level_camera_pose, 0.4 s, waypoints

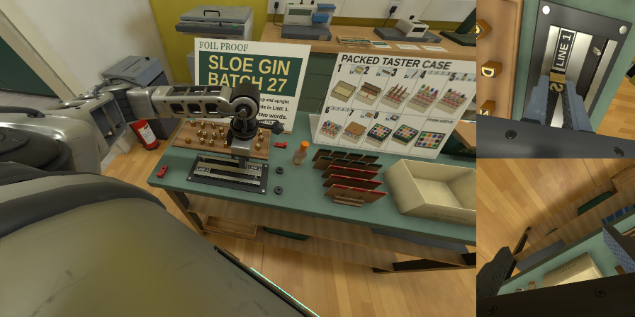R 418 197 -43, 0 100 0, -85 0 52, 110. L 16 400 304, 1 100 0, -19 0 -98, 18. Base. Head 31 52. Camera 453, 0 79 62, 100 0 0
R604549239500600500415500552110 L504600326501600500481500402018 B500500500 E500500

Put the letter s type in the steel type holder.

R604549240 L505604326501600500480500402015
